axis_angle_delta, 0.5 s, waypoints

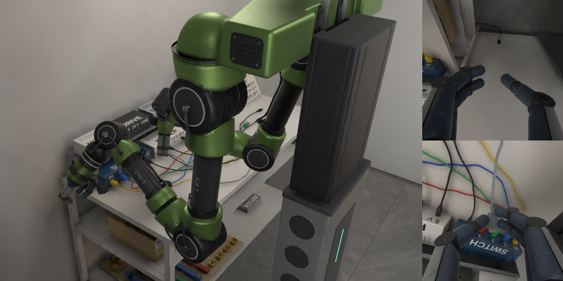R 534 -141 899, 5 9 -99, -57 82 5, 9, tips 0 -14 144, 12 11 146, -12 14 146. L 493 276 971, 43 -1 -90, 1 100 0, 24, tips 0 21 145, 12 -20 147, -12 -20 147. Base. Camera -384 870 1764, 49 -70 -51, -81 -59 3

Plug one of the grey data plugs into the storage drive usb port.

right position: 12.0 -9.0 2.3; rotation: 0.02 0.03 -1.00 28.1; gripper: 0.0; thumb: 0.0 1.3 -0.5; index: 0.0 -1.2 -0.5; middle: 0.0 -1.2 -0.5
left position: 0.0 0.0 0.0; gripper: 2.4; thumb: 0.0 0.0 0.0; index: 0.0 0.0 0.0; middle: 0.0 0.0 0.0
base: 0.0 0.0 0.0
